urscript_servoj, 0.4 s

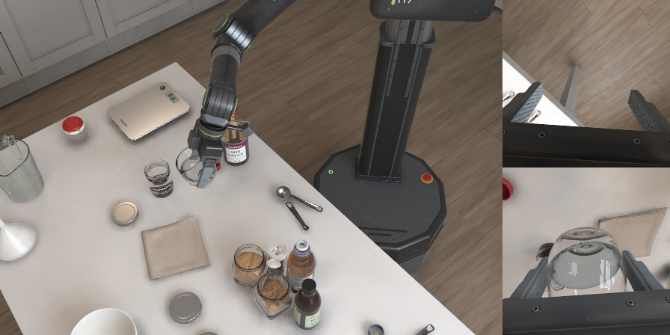R joints 4 46 96 27 -86 74, 466 -541 141, 23 -31 -92, 92 38 10, 87. L joints 46 10 65 12 -110 7, 641 234 195, 0 0 -100, 0 100 0, 110. Torso joints 806. Camera 1276 -253 1168, -62 -12 -77, -13 99 -5
servoj([0.0759, 0.8086, 1.6791, 0.4731, -1.5053, 1.2854]) # right
rq_move(54) # right
servoj([0.8075, 0.1797, 1.1311, 0.2131, -1.9172, 0.1259]) # left
rq_move(0) # left
set_torso([0.806])

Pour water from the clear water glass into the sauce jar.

servoj([0.0545, 0.9654, 1.4914, 0.8041, -1.3855, 1.3548]) # right
rq_move(77) # right
servoj([0.8071, 0.1812, 1.1301, 0.2147, -1.9160, 0.1251]) # left
